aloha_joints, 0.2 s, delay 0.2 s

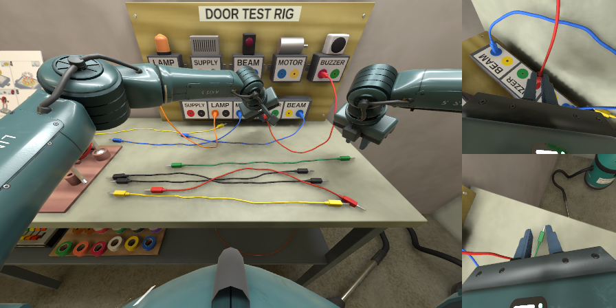R joints 129 55 -125 112 -104 92 -71, 483 -364 72, 31 -49 -82, -85 -53 0, 27. L joints 106 -1 -108 62 -92 43 -98, 638 -125 72, 57 -41 -71, -1 86 -50, 11. Torso joints 257. Base. Head 0 40. Camera 115 0 335, 77 0 -64, 0 -100 0
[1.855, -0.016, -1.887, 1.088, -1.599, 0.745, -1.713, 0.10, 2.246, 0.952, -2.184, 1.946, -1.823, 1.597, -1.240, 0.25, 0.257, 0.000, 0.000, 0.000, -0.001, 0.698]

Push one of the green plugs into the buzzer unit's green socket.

[1.847, -0.023, -1.888, 1.073, -1.599, 0.744, -1.720, 0.00, 2.235, 0.949, -2.187, 1.945, -1.828, 1.594, -1.225, 0.25, 0.257, 0.000, 0.000, 0.000, -0.003, 0.697]
